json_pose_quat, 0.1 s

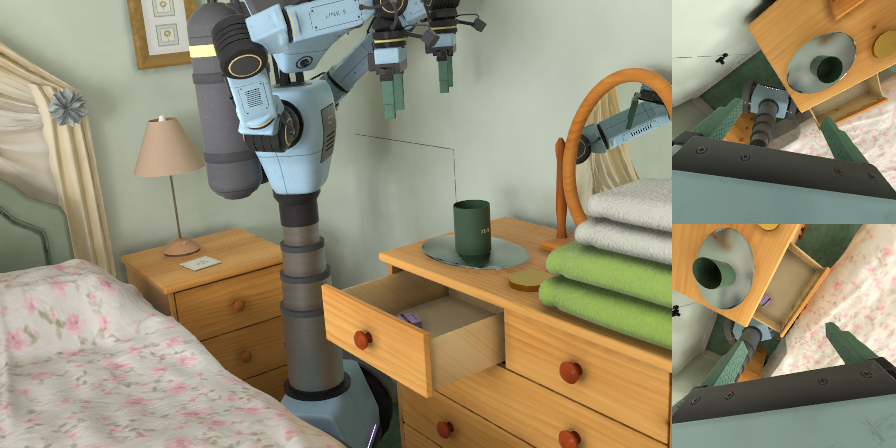R 344 -394 520, 0 0 -100, 0 -100 0, 110. L 418 -53 524, 0 0 -100, 0 -100 0, 110. Camera 584 -1906 720, -24 93 -27, 97 22 -9
{"right": {"position": [0.344, -0.394, 0.520], "rotation": [0.000, -1.000, 0.000, 0.000], "gripper": 0.110}, "left": {"position": [0.418, -0.053, 0.524], "rotation": [0.000, 1.000, 0.000, 0.000], "gripper": 0.110}}

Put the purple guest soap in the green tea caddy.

{"right": {"position": [0.342, -0.401, 0.517], "rotation": [0.009, -1.000, 0.015, -0.001]}}
